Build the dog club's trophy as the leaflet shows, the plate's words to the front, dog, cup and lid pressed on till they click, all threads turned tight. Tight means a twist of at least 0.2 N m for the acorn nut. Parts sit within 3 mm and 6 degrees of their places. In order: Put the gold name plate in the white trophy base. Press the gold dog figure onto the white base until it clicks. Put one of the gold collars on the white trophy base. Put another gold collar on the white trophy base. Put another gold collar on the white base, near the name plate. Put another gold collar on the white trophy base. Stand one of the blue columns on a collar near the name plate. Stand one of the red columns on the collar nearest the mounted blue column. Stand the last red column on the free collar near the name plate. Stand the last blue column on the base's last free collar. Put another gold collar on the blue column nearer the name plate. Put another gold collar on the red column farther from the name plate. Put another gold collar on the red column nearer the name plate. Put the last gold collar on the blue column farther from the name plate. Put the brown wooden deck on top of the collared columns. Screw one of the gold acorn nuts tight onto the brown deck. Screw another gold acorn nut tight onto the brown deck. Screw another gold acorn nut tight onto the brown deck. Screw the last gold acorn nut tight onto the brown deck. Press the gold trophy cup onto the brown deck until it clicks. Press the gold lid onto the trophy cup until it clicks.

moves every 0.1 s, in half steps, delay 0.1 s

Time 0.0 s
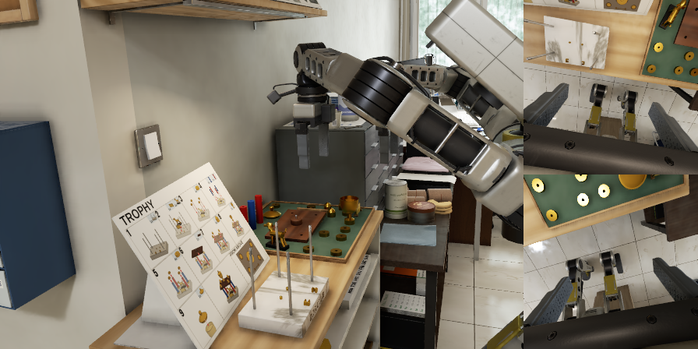C514 R582574561500600500545500589110e642531600 L527560505500600500545500589110e544518436

hold
R500498500
R500494500e500494500 L500502500e498496499
R500486500e500486500 Le497490497
R500480500e500478500 Le495486496
R500474500e500474500 Le493484495
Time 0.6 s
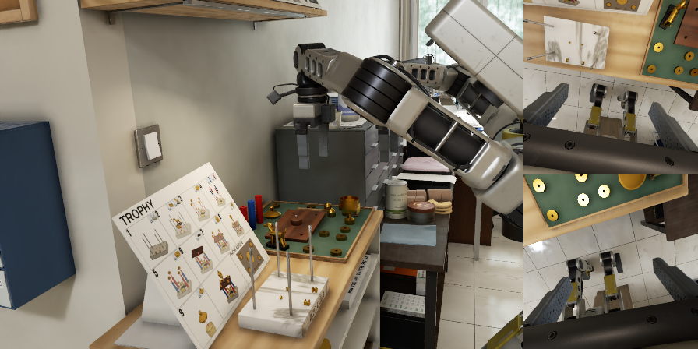C514 R582573561500600500545500589110e642529600 L527560505500600500545500589110e544517436

R500470500e500470500 Le491480494
R500466500e500466500 Le491476494
R500464500e500462500 Le491474494
R500462500e500460500 Le491474496
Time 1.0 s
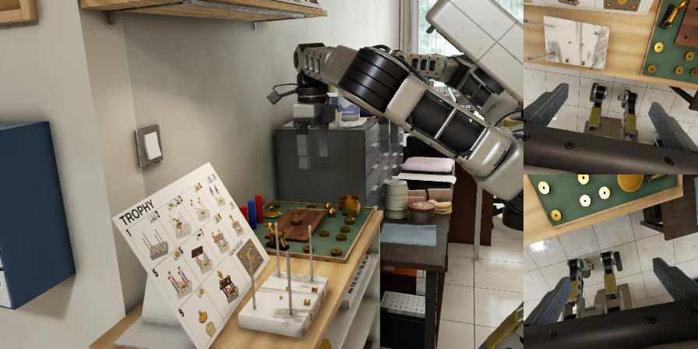C514 R582566561500600500545500589110e642523600 L527560505500600500545500589110e543513435

R500460500e500460500 Le491474496
R500460500e500460500 Le491474496
R500460500e500460500 Le491474496
R500462500e500462500 Le492474499
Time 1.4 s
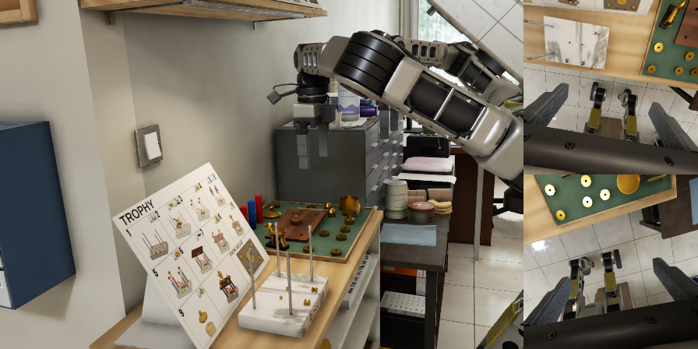C514 R582557561500600500545500589110e642514600 L527560505500600500545500589110e541507434

R500466500e500466500 Le494476500
R500472500e500470500 Le494480500
R500478500e500476500 L500498500e496484500
R500482500e500482500 Le496488500
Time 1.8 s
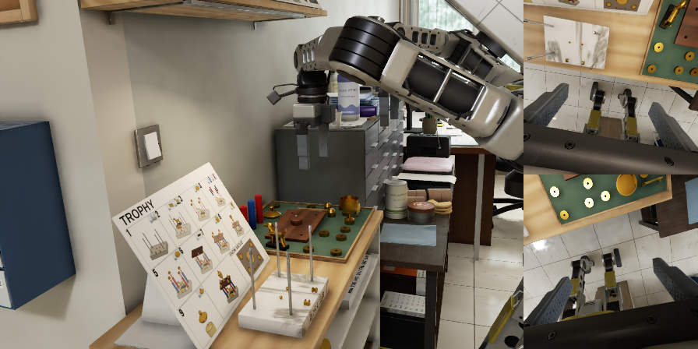C514 R582550561500600500545500589110e642506600 L527560505500600500545500589110e539502434

R500488500e500490500
hold
hold
hold
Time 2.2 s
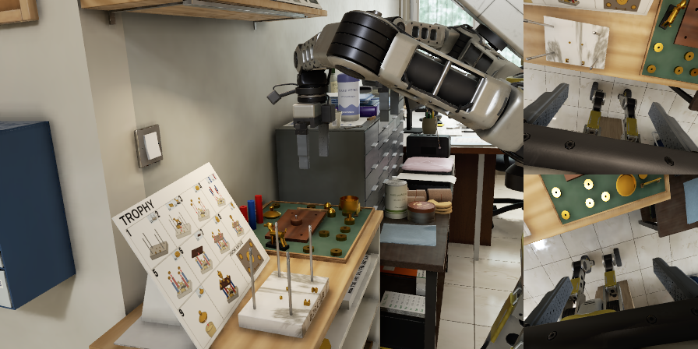C514 R582547561500600500545500589110e642504600 L527560505500600500545500589110e538500434

B501500500
B510500502
B524500506
B539500510
B545501511
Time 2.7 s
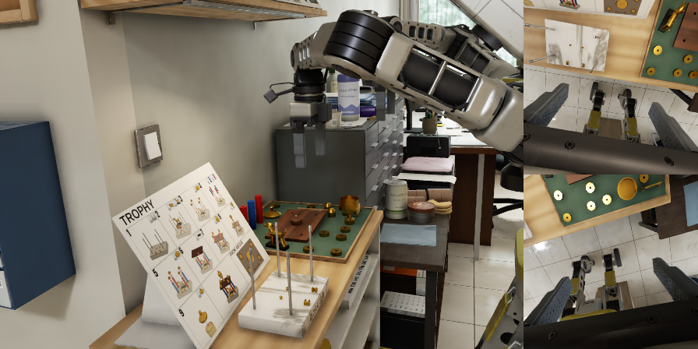C514 R578547562499600500544500590110e637504602 L523559506500600500544500590110e535500435

B542501510
B531500507
B514500504
B502500507
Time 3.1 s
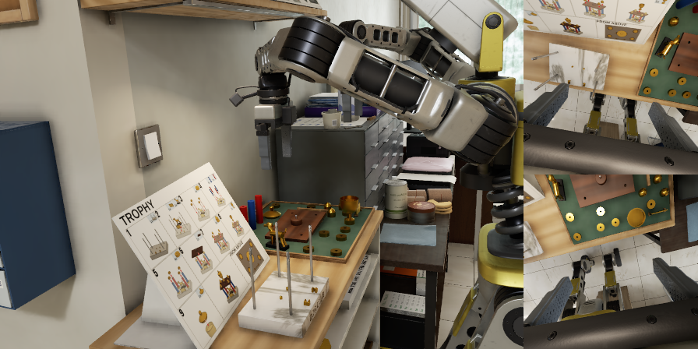C514 R558547569500600500541500591110e617504609 L505560510500600500541500591110e520500440

B498500517
B498500531
L496502499 B499500544
R499500497 B500500554
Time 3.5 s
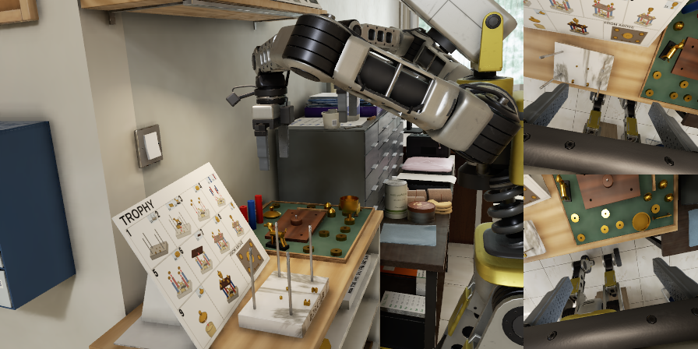C514 R555547565500600500537500593110e610504609 L505560504500600500537500593110e522500435

B501500563
R498500499 L501500498 B501500569
R498500499 B501500573
B500500574
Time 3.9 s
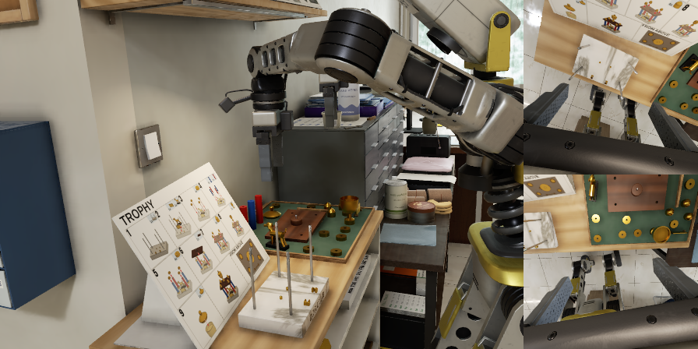C514 R541547552500600500519500598110e588504605 L503560482500600500519500598110e534500417

B500500573
B500500569
B500500562
B500500553
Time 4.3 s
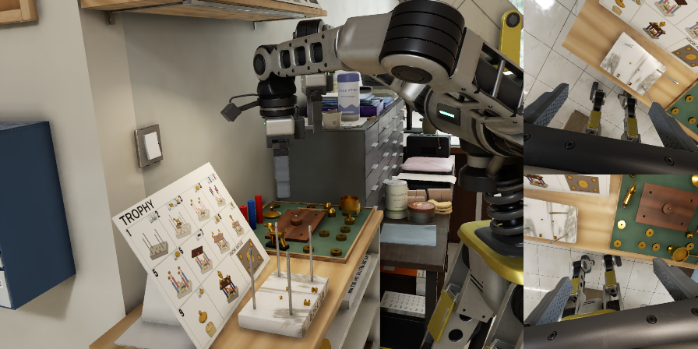C514 R529547533500600500497500600110e563504595 L508560457500600500497500600110e552500400

B500500542
L499500502 B500500530
R499500502 B500500517
R500500504 L499500504
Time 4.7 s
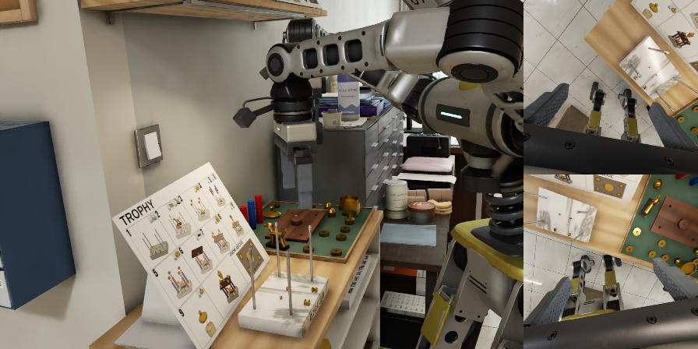C514 R524547520500600500483500599110e549503587 L513560442500600500483500599110e564500392

hold
hold
hold
hold
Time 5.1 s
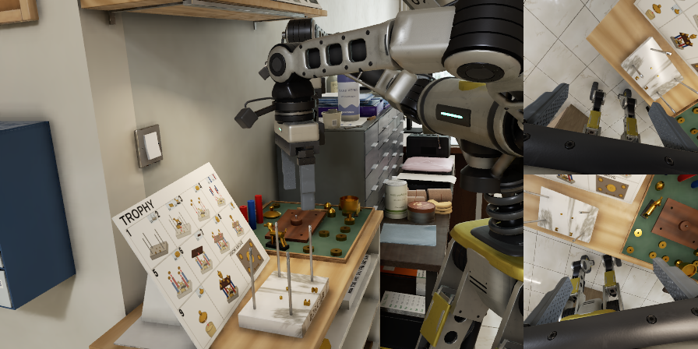C514 R524547520500600500483500598110e548504587 L513560442500600500482500598110e565500392

R508508518500494500496 L510500485
R520516538500488500487 L524500466
R532524562500482500500 L541500445
R540532578500478500491 L552498428
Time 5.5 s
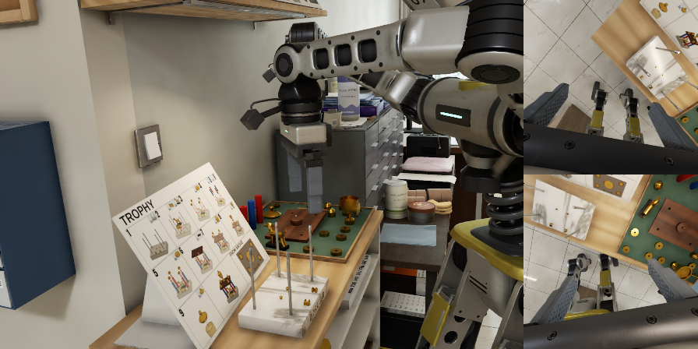C514 R527549525500600500476500597097e550506590 L516560437500600500482500598110e567501388

R543536588500474500500 L558498419e571510434
R544536590500472500491 L558500418e576514438
R544536590503474499500 L559500416
R545538589503474499490 L559500416
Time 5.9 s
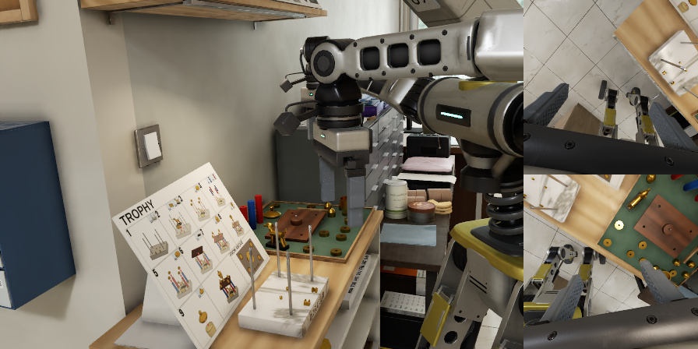C514 R536557545500600499458501591079e565520606 L529560419499600500482500598110e582503374

R545538589501472498500 L559500416
R544536590500472500491 L560500418
R542534585502474501500 L556500423
R539534580503476499491e599560505 L550500427
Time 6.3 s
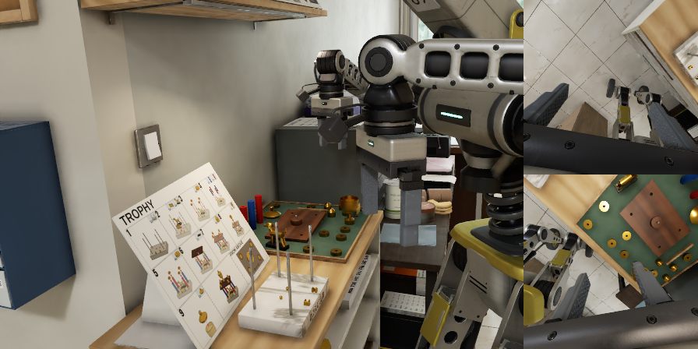C514 R546565564499600499440501580060e586538614 L542560401499600501482499598110e600512363

R541534583503476499500e609544496 L541500439
R543536588503474499489e619528487 L531500454
R543536592500474500500e621510477 L519498473
R543536592500474500482e619488470
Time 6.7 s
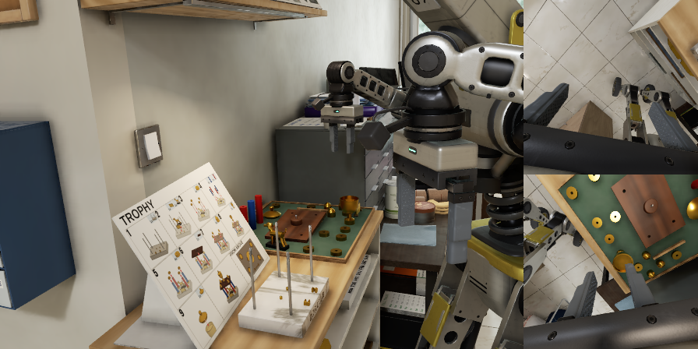C514 R555573582500600499426500567040e610548613 L550560389500600500482499598110e613521358

R542540590503474499500e603470468 L501500498
R542546585502474501500e587458464
R536554577502476501500e573468467
R533562569502480501500e545488473
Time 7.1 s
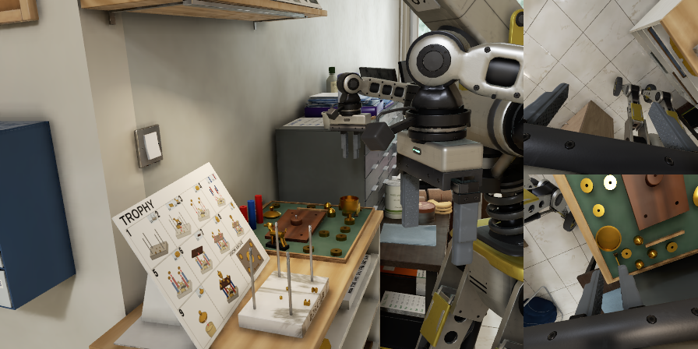C514 R564583601500600499415501552022e633543606 L551560389500600500482500598110e614522358

R526572555502484501500e530504479
R519578544502488501500e521512485
R514580531502490501500e510514491
R510580519500494500500e504516495
